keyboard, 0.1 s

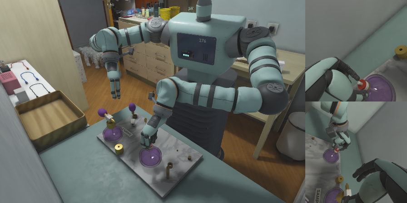R -149 369 609, 0 100 0, 8 0 -100, 44, tips 12 11 105, 18 67 105, 4 68 105. L -30 484 444, -3 100 -1, 59 2 81, 14, tips 13 -20 104, 13 -58 105, 6 -36 60. Base. Camera 591, -2 57 82, 100 4 0

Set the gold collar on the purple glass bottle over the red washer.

L> r2
